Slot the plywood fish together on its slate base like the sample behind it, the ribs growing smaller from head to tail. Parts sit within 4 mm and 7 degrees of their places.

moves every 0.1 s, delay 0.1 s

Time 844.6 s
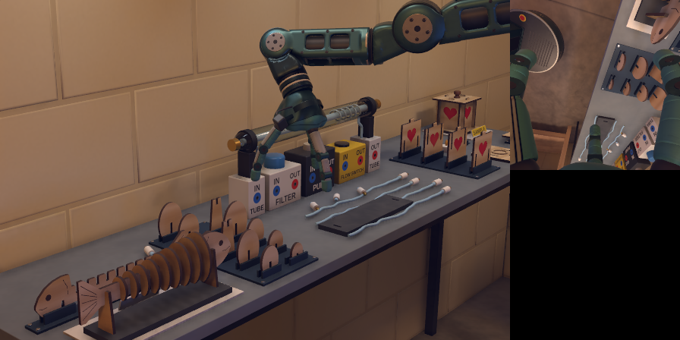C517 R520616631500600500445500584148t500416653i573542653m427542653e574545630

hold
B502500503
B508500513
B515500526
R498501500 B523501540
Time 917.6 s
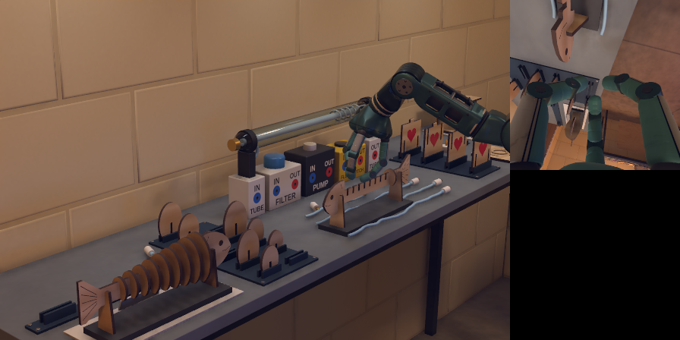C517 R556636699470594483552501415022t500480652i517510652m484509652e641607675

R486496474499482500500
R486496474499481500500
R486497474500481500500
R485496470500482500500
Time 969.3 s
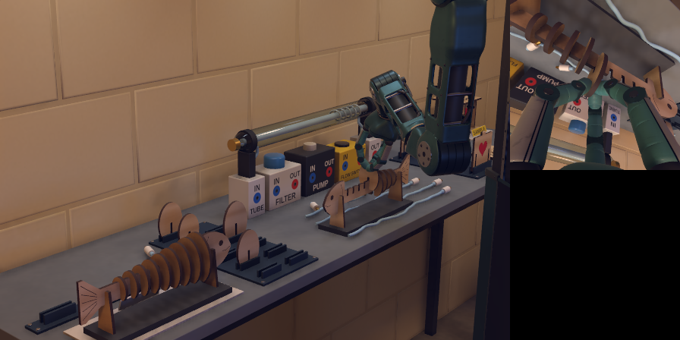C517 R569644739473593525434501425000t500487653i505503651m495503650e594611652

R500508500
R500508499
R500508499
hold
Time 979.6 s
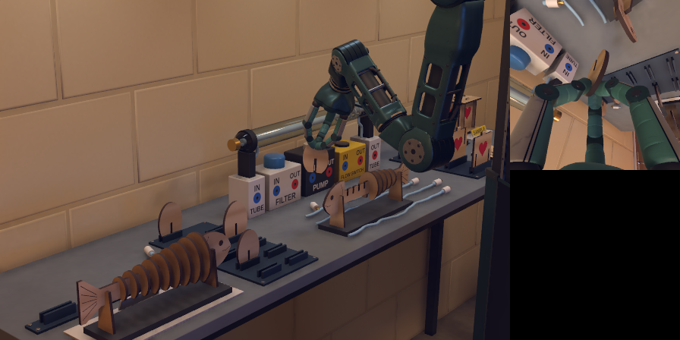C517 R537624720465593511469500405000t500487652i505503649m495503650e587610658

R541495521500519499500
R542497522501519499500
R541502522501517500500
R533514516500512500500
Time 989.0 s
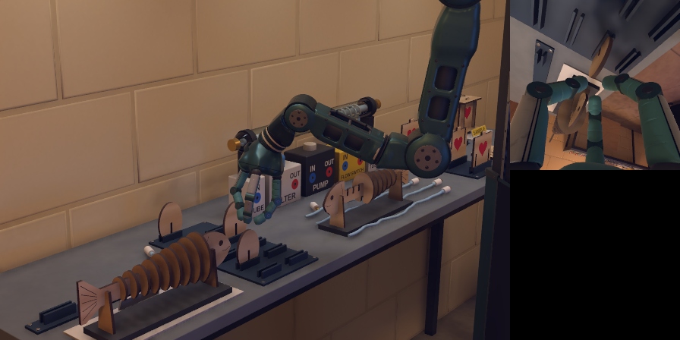C517 R496647659477594475575500434022t500481652i517510652m484509652e585611650

R500506500
R500511500
R501514500
R501515500t500502500i498499500m502499500
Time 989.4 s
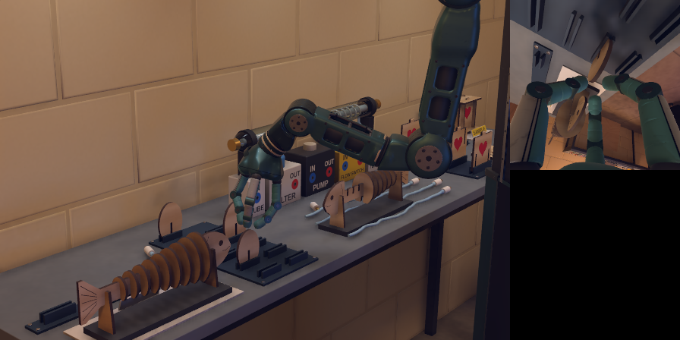C517 R496650659477594475575500433022t500481652i517510652m484509652e586611650

R500514500t500504500i497498500m504498500
R500512500t500504500
R500507500t500504500i496498500m504498500
R500503500t500504500i496498500m504498500
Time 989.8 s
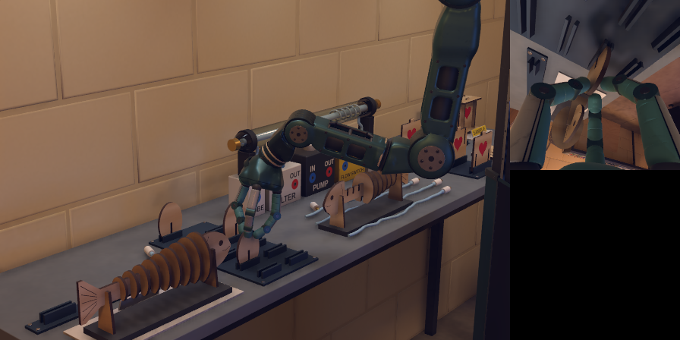C517 R496656659477594474575500433015t500484652i514508652m487508652e587611650

Rt500504500m504498500
Rt500499500i496498500m502499500
Rt500499500i496498500m500500499
Ri496497500
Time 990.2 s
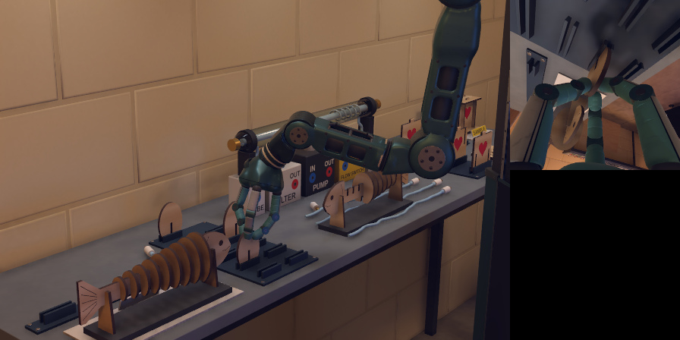C517 R496656659477594475575500433010t500485653i511506653m489506653e587611650

Ri495497500
Rt500507497i492495495m508495496
Rt500520489i478487483m524486484
Rt500531479i467481468m534480470
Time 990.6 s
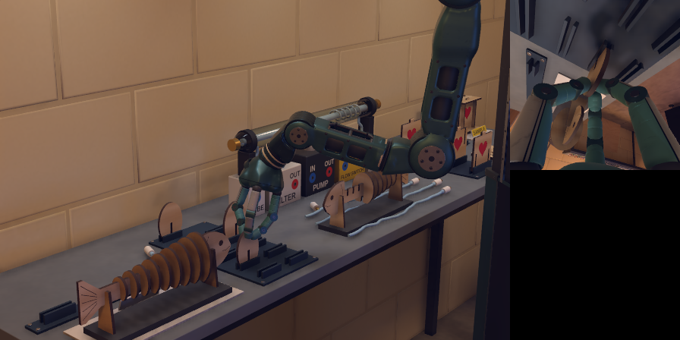C517 R496656659477594475575500433005t500486653i507504652m492505651e587611650

R500498500t500533476i467480465m533481468
R500489500i466480465m533481468
R501479501t500532478
R503470504500502500500
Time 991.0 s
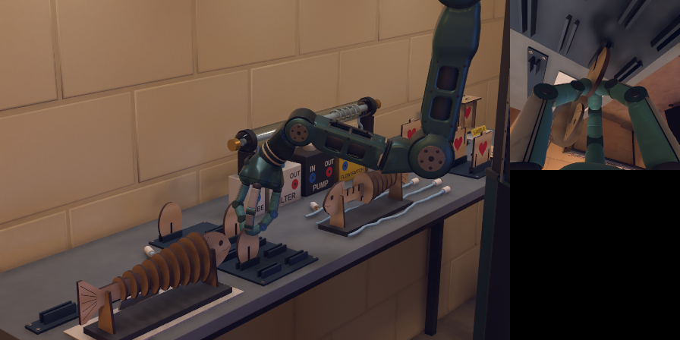C517 R497652659477594475575500433000t500487652i505503650m495503649e587611650

R508466509500505500500
R517471518500510500500
R525479526500515500500
R528485530500518499500
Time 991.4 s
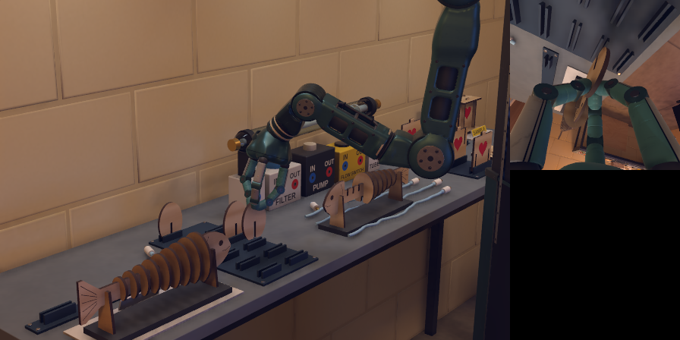C517 R501641664474594477567501426000t500487652i505503650m495503649e587611650

R527488529500519500500
R526490528500519500500
R526490528500520500500
R526490529500520499500
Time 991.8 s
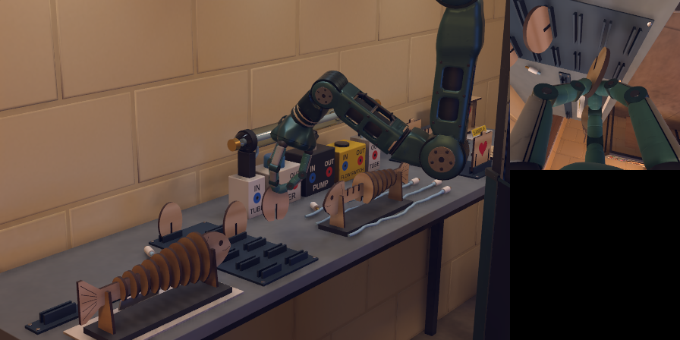C517 R514635678468594486541500409000t500487652i505503650m495503649e595611649

R527490529500519499500
R527490528500519500500
R526490528500519500500
R526490528500519500500
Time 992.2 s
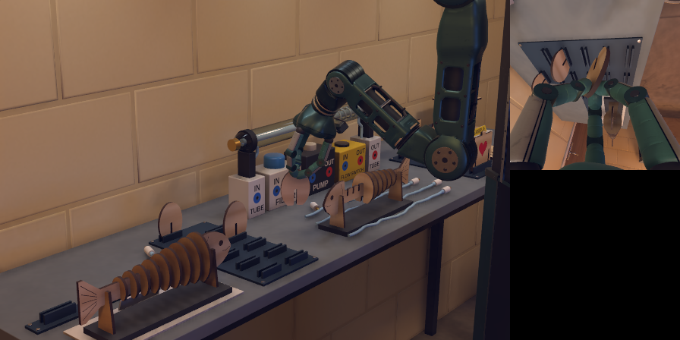C517 R525631690465593494515500401000t500487652i505503650m495503649e597611648

R526490529501519499500
R526490528501519499500
R526490529500520500500
R526489529500520500500
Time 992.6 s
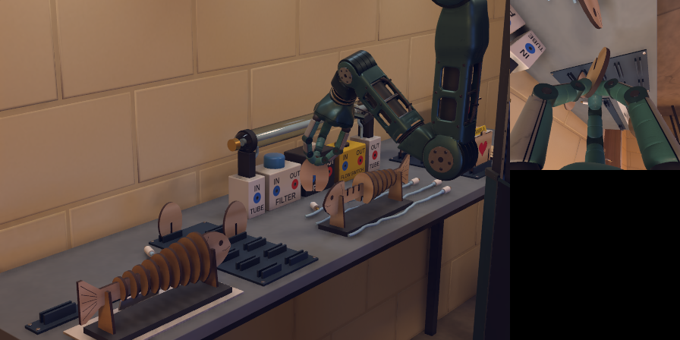C517 R535627701465594503490500400000t500487652i505503650m495503649e596611648

R526489529500519500500
R526490528500519499500
R526490528500519499500
R526490529501519499500
